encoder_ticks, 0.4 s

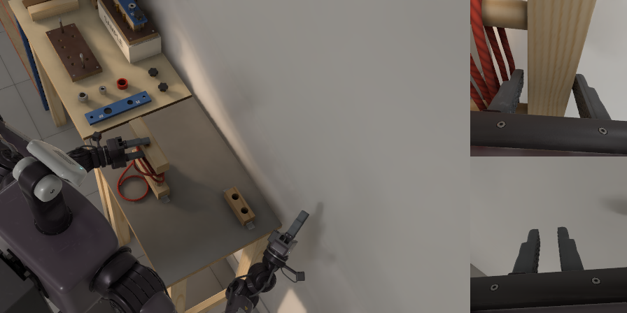R joints -5 58 -28 102 56 14 -36, 563 -373 329, 85 5 53, 53 3 -85, 20. L joints 48 71 -108 117 52 1 -34, 492 171 191, 85 -52 0, 0 0 100, 56. Torso joints 821. Base. Camera -166 -565 1663, 47 29 -84, 64 -77 10
1993,2709,1730,3209,2686,2211,1637,20,2589,2858,823,3374,2634,2055,1658,56,821,0,0,2048

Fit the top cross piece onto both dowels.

1994,2708,1729,3208,2685,2212,1637,20,2556,3007,804,3452,2651,2149,1662,63,821,0,0,2048
